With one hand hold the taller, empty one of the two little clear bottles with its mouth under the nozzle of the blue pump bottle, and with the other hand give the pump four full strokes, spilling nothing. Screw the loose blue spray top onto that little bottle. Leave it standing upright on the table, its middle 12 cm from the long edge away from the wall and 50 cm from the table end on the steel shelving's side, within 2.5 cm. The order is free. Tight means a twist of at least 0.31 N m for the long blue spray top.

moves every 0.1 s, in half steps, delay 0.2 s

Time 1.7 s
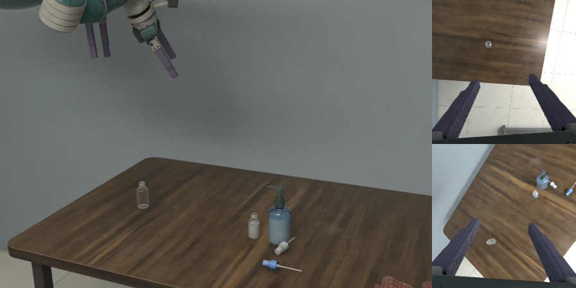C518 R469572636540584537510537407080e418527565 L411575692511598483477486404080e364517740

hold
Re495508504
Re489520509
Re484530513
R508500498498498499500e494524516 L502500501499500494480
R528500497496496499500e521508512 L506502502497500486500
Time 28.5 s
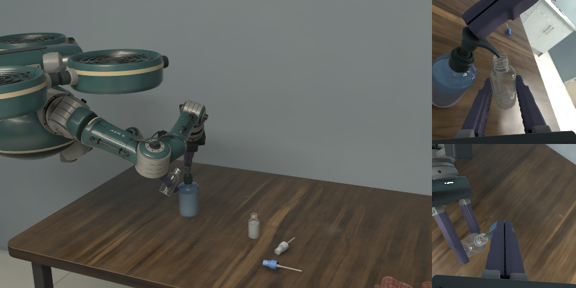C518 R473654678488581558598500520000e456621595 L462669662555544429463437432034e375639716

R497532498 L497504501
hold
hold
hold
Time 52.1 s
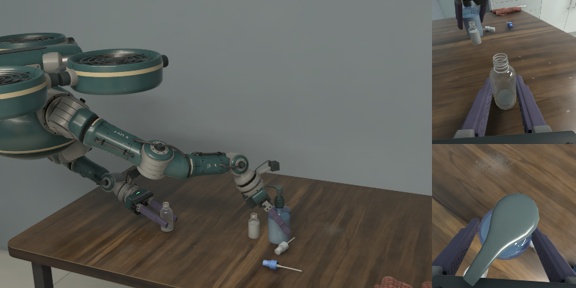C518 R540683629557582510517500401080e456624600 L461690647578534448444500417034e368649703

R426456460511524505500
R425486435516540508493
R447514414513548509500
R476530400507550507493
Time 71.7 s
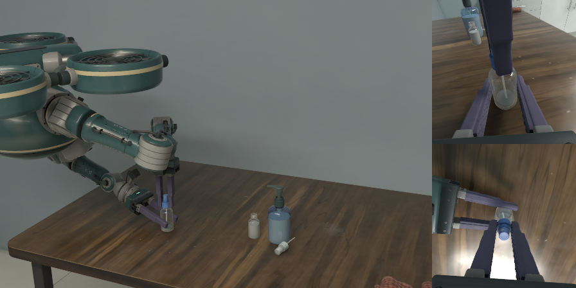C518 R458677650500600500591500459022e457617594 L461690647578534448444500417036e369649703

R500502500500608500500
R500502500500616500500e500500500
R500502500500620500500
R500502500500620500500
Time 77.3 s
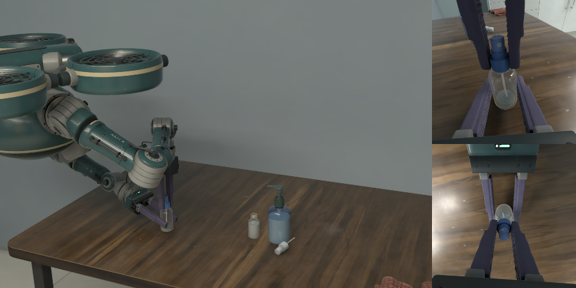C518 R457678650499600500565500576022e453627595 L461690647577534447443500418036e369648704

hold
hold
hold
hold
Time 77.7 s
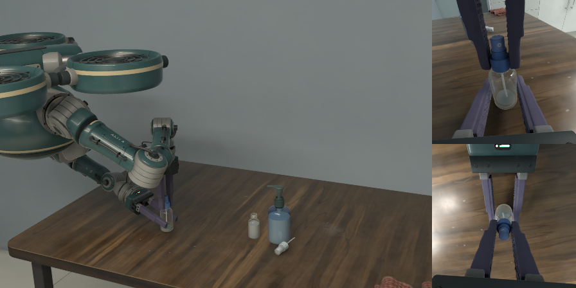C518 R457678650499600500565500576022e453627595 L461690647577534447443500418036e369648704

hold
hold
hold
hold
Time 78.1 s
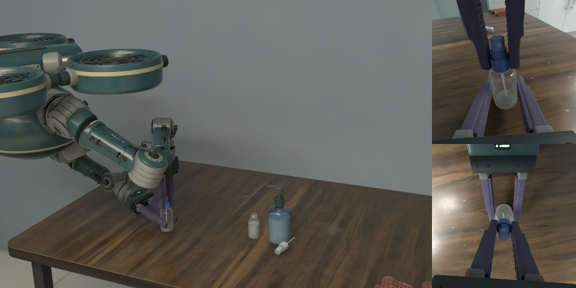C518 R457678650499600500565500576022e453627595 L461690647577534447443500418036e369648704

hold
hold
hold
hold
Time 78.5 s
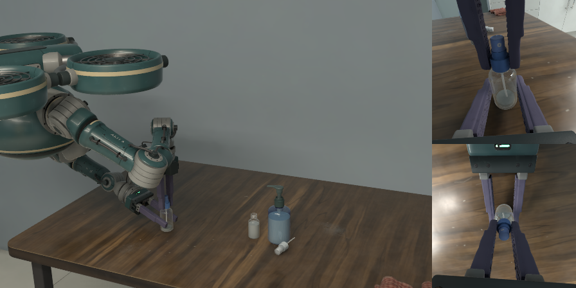C518 R457678650499600500565500576022e453627595 L461690647577534447443500418036e369649704

hold
hold
hold
hold
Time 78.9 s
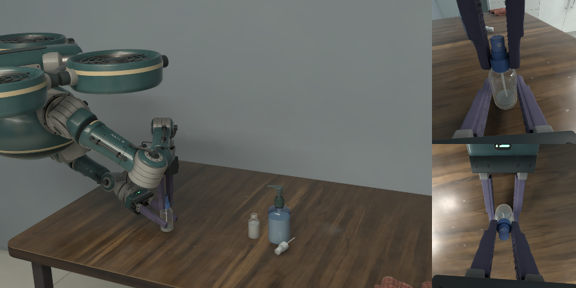C518 R457678650499600500565500576022e453627595 L461690647577534447443500418036e369649704

hold
hold
hold
hold
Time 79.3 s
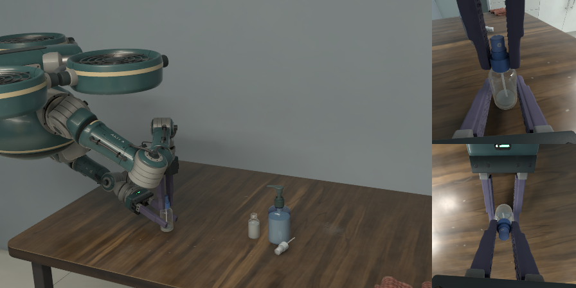C518 R457678650499600500565500576022e453627595 L461690647577534447443500418036e369649704

hold
hold
hold
hold
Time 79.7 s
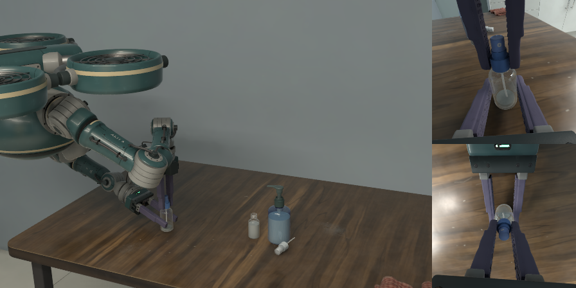C518 R457678650499600500565500576022e453627595 L461690647577534447443500418036e369649704

hold
hold
hold
hold
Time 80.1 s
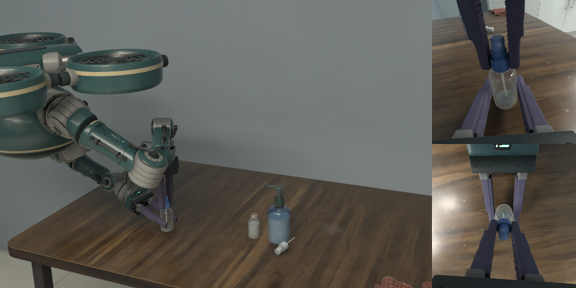C518 R457678650499600500565500576022e453627595 L461690647577534447443500418036e369649704

hold
hold
hold
hold
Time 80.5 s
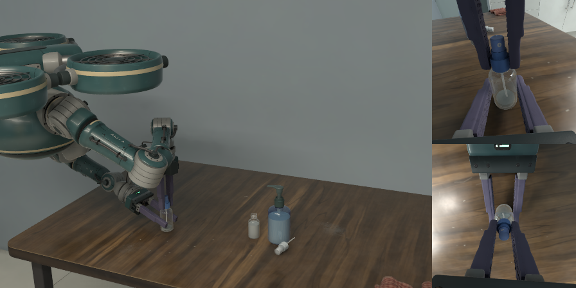C518 R457678650499600500565500576022e453627595 L461690647577534447443500418036e369649704

L502502501500496500522
hold
hold
hold
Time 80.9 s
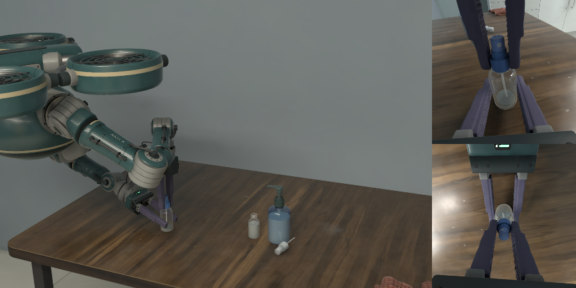C518 R458678650499600500565501576022e453627595 L461690647577535447443500417037e369649704

hold
R500500500500500500500
hold
Re504490498
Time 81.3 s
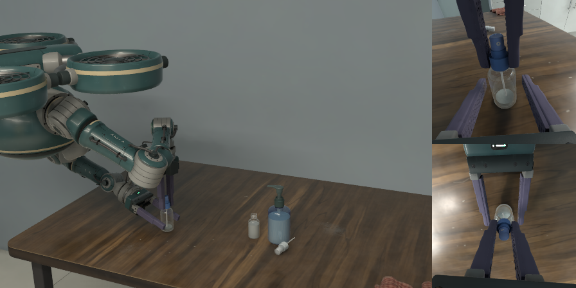C518 R458678650500600500566500575022e453627596 L461690647578534448444500417058e368649703

Re511478495
Re514468493
Re514468497
Re512468496
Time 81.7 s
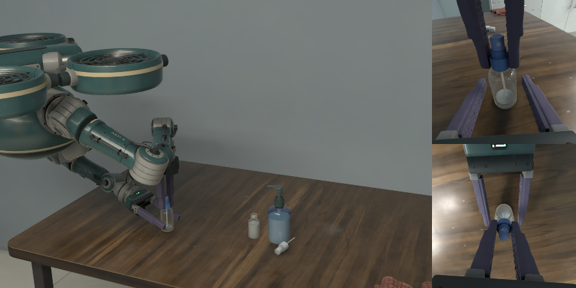C518 R458678650500600500566500575022e454624595 L461690647578534448445500417058e368650703

Re511470498
R500486500 L492496504
R498464499 L479490513
R503452481 L466484523
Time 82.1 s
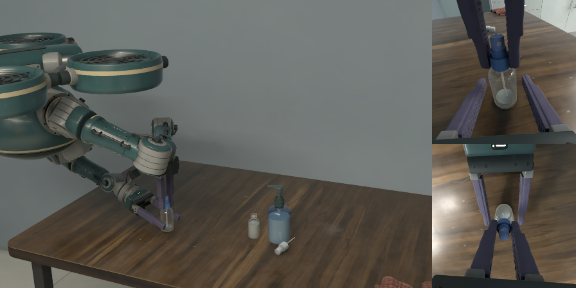C518 R458677650500600500566500575022e457618594 L461690648578534448445500417058e368650703

R512456450 L457482529
R520474420 L453478531
R523494397 L453478531
R526506390 L457482529
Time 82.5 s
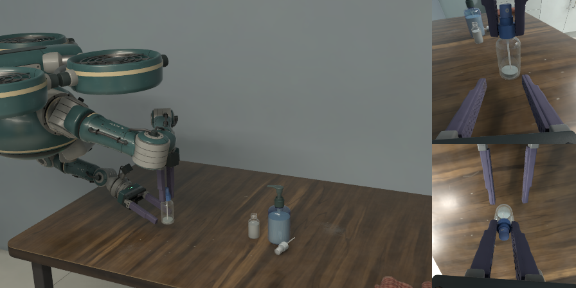C518 R460669641500600500566500575022e454611586 L453686653578535448445500417058e357654708

R527508388 L466486523
R527508388 L479490513
R528508391e444434458
R522514414e458460472
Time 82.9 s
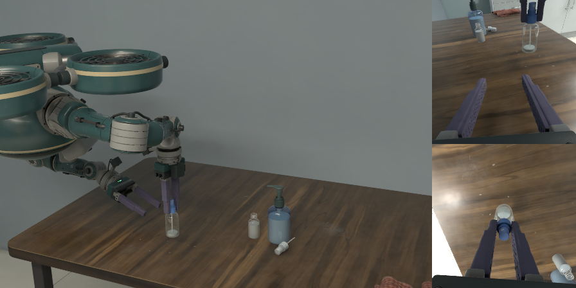C518 R465670619500600500566500575022e443594571 L446683658578535448445500417058e349654712

R513524444 L500500500
R506532473
R502532489
R501524498
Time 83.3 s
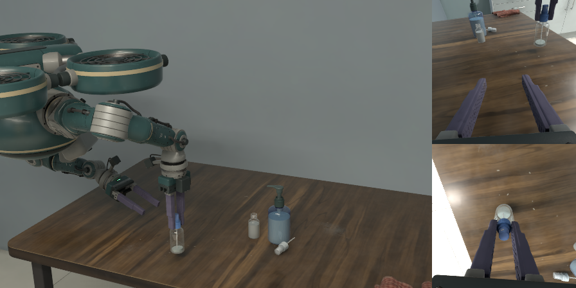C518 R468675606500600500566500575022e438589567 L445683658578534448445500417058e349654712

hold
hold
hold
hold
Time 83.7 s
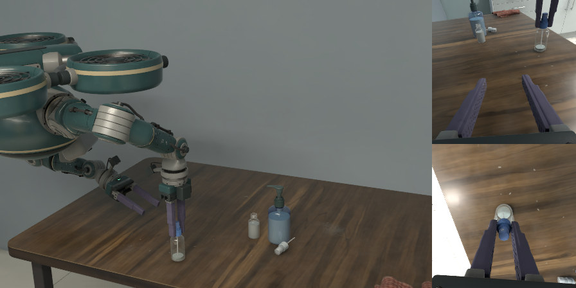C518 R468678606500600500566500575022e439591568 L446683658578534448445500417058e349654712

hold
L504500501
hold
hold
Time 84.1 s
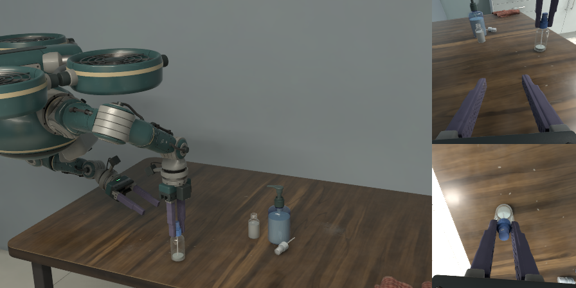C518 R468678606500600500566500575022e439591568 L446683658578534448445500417058e349654712

hold
hold
hold
hold
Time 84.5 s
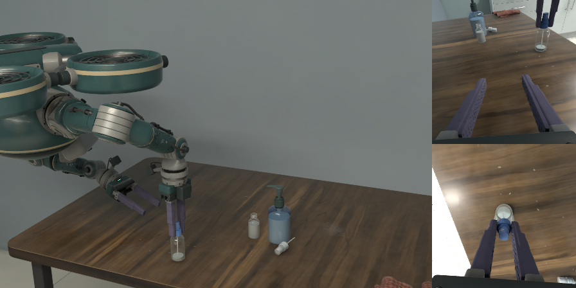C518 R468678606500600500566500575022e439591568 L446683658578534448445500417058e349654712

hold
hold
hold
R500500500500500500522
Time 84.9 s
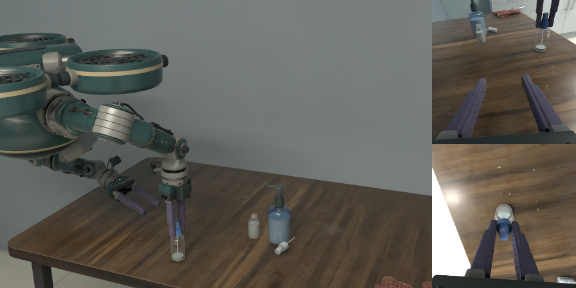C518 R468678606500600500566500575022e439591568 L446683658578534448445500417058e349654712

hold
hold
hold
hold
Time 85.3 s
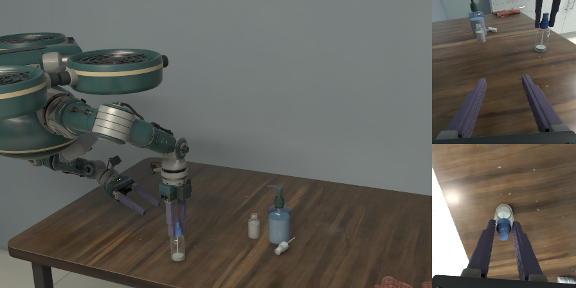C518 R468678606500600500566500575031e439591568 L446683658578534448445500417058e349654712

hold
R500498500
R500482500
R500462500
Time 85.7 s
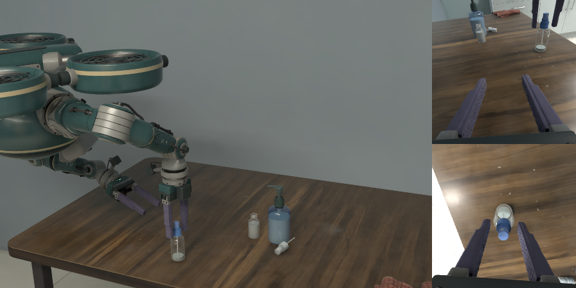C518 R468678606500600500566500575044e439591568 L446683658578534448445500417058e349654712

R500440500
R500428500e478482490
R499434502e479490488
R500450500
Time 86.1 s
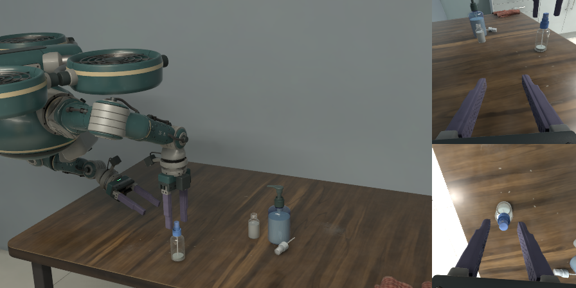C518 R468667606500600500566500575044e436587566 L446683658578534448445500417058e349654712

R500472500
hold
hold
hold
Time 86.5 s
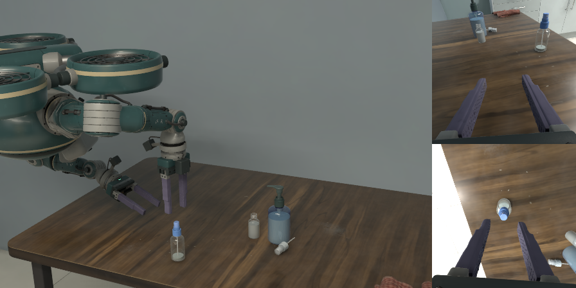C518 R468660606500600500566500575044e434586565 L446683658578534448445500417058e349654712

hold
hold
hold
hold
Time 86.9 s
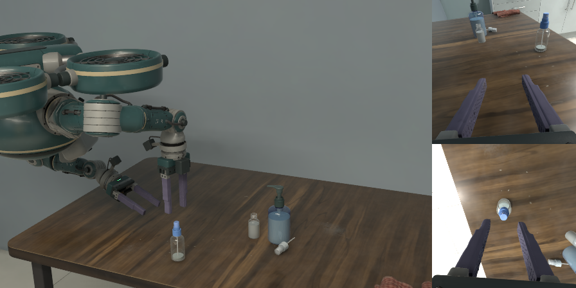C518 R468660606500600500566500575044e434586565 L446683658578534448445500417058e349654712

hold
hold
hold
hold
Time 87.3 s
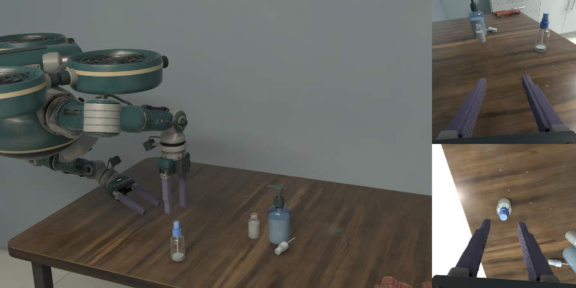C518 R468660606500600500566500575044e434586565 L446683658578534448445500417058e349654712

hold
hold
hold
hold
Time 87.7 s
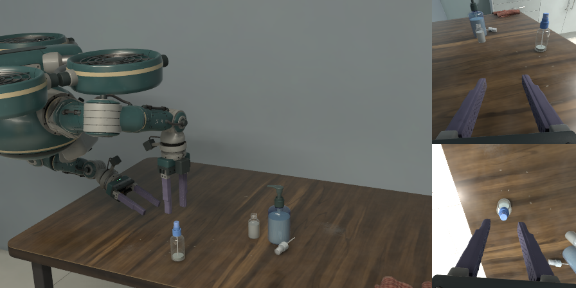C518 R468660606500600500566500575044e434586565 L446683658578534448445500417058e349654712

hold
hold
hold
hold
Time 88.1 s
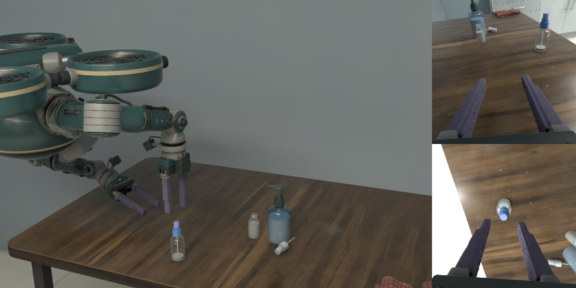C518 R468660606500600500566500575044e434586565 L446683658578534448445500417058e349654712

hold
hold
hold
hold
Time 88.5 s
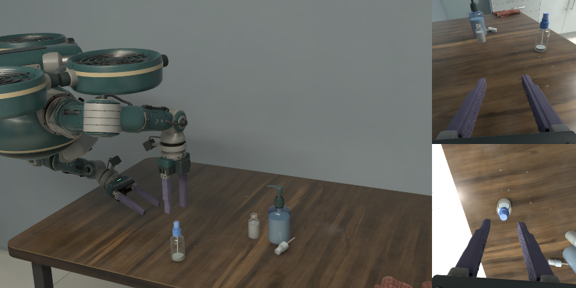C518 R468660606500600500566500575044e434586565 L446683658578534448445500417058e349654712

hold
hold
hold
hold
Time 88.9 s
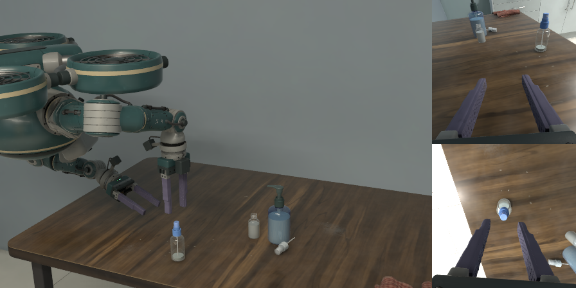C518 R468660606500600500566500575044e434586565 L446683658578534448445500417058e349654712

hold
hold
hold
hold
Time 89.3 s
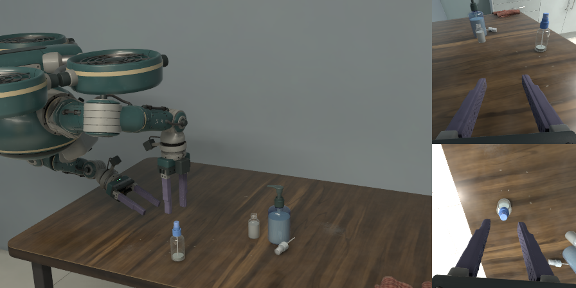C518 R468660606500600500566500575044e434586565 L446683658578534448445500417058e349654712

hold
hold
hold
hold
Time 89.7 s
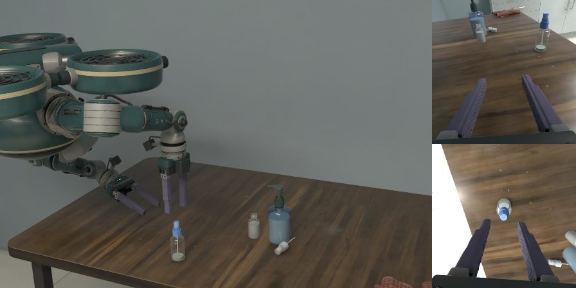C518 R468660606500600500566500575044e434586565 L446683658578534448445500417058e349654712

hold
hold
hold
hold
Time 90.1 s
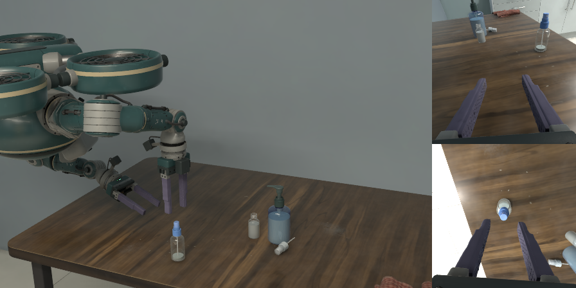C518 R468660606500600500566500575044e434586565 L446683658578534448445500417058e349654712

hold
hold
hold
hold
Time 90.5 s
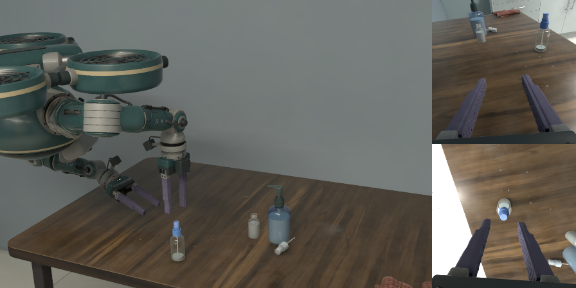C518 R468660606500600500566500575044e434586565 L446683658578534448445500417058e349654712

hold
hold
hold
hold
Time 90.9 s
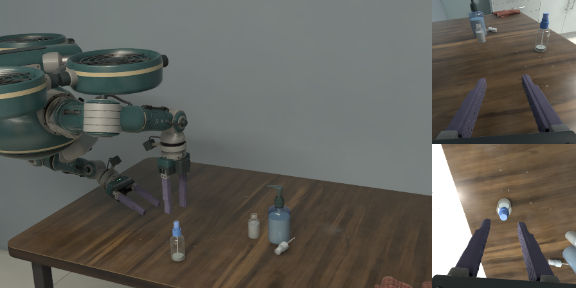C518 R468660606500600500566500575044e434586565 L446683658578534448445500417058e349654712

hold
hold
hold
hold
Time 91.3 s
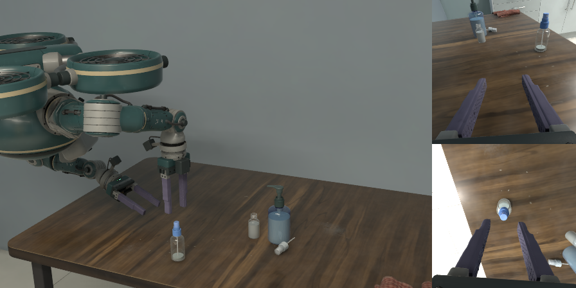C518 R468660606500600500566500575044e434586565 L446683658578534448445500417058e349654712

done
